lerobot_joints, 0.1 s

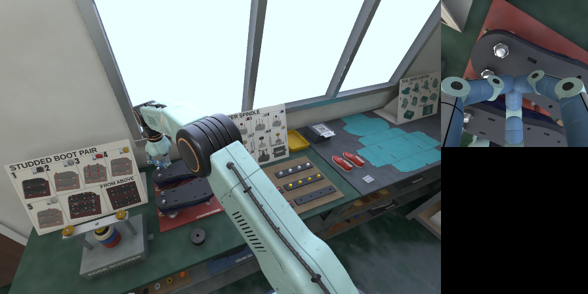R joints -20 53 54 -2 68 111, 623 224 177, 0 0 -100, -2 -100 0, 0, tips 0 -8 141, 6 2 140, -6 2 140. Torso joints 309. Base. Camera 48 182 767, 69 -26 -68, -35 -94 0
{"j1.pos": -19.5, "j2.pos": 53.2, "j3.pos": 53.7, "j4.pos": -1.6, "j5.pos": 68.0, "j6.pos": 111.2, "grip.pos": 0, "thumb_x.pos": 0.0, "thumb_y.pos": -8.5, "thumb_z.pos": 141.3, "index_x.pos": 6.1, "index_y.pos": 2.5, "index_z.pos": 139.6, "middle_x.pos": -5.7, "middle_y.pos": 2.4, "middle_z.pos": 139.6, "t1.pos": 309.0, "forward.pos": 0.0, "left.pos": 0.0, "turn_left.pos": 0.0}

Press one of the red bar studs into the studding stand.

{"j1.pos": -16.2, "j2.pos": 44.6, "j3.pos": 69.8, "j4.pos": -1.4, "j5.pos": 60.6, "j6.pos": 107.9, "grip.pos": 16, "thumb_x.pos": 0.0, "thumb_y.pos": -19.1, "thumb_z.pos": 147.0, "index_x.pos": 17.1, "index_y.pos": 9.6, "index_z.pos": 147.0, "middle_x.pos": -17.0, "middle_y.pos": 9.4, "middle_z.pos": 146.8, "t1.pos": 309.0, "forward.pos": -0.1, "left.pos": -0.1, "turn_left.pos": 0.0}
